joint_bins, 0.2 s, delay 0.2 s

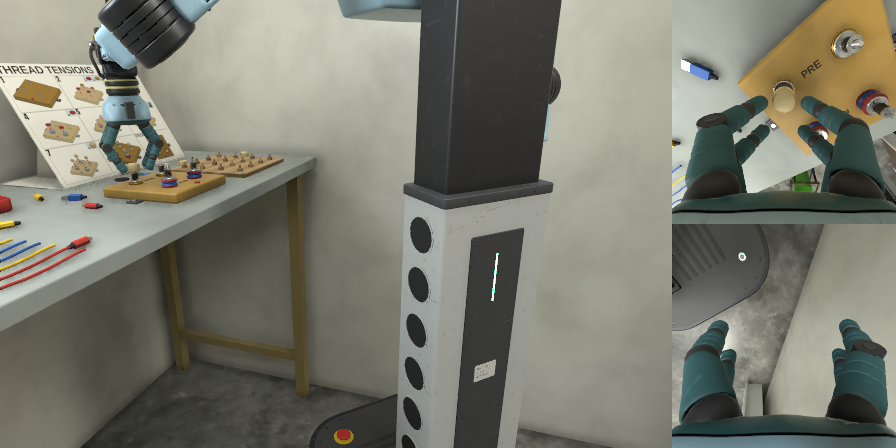R joints -11 5 -11 25 -53 -1 89, 134 -260 528, 22 -1 -98, 88 -42 20, 112, tips 19 -66 131, 19 66 131, -19 66 131, -19 -66 131. L joints -18 49 16 100 51 -90 95, 346 486 908, 0 0 -100, 14 -99 1, 33, tips 19 25 131, 19 -25 131, -19 -25 131, -19 24 131. Torso joints 830. Base. Camera -653 503 1076, 86 -40 -31, -42 -91 -1

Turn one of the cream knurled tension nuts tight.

128 127 130 127 127 129 127 255 128 128 128 128 128 128 128 128 128 128 128 128 141 109 132 127 107 117 209 75 128 128 128 128 128 128 128 128 128 128 128 128 128 128 128 128
